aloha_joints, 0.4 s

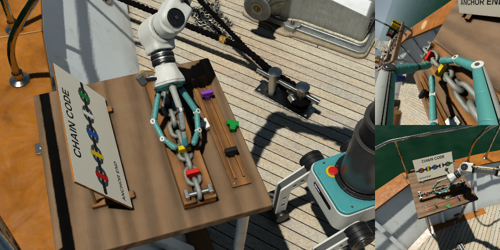R joints 92 46 -98 94 139 -42 113, 643 -14 884, 7 85 -53, -1 -53 -85, 33, tips 0 -22 196, 23 -2 197, -24 -2 196. Torso joints 284. Base. Camera 882 696 1928, -20 -58 -79, -94 35 -1
[1.612, 0.809, -1.703, 1.632, 2.419, -0.728, 1.965, 0.19, 0.000, -0.022, 0.196, 0.023, -0.002, 0.197, -0.024, -0.002, 0.196, 0.284, 0.000, 0.000, 0.000]

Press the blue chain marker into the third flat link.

[1.613, 0.809, -1.701, 1.633, 2.420, -0.730, 1.966, 0.24, 0.000, -0.028, 0.199, 0.024, 0.013, 0.200, -0.024, 0.013, 0.199, 0.284, 0.000, 0.000, 0.000]
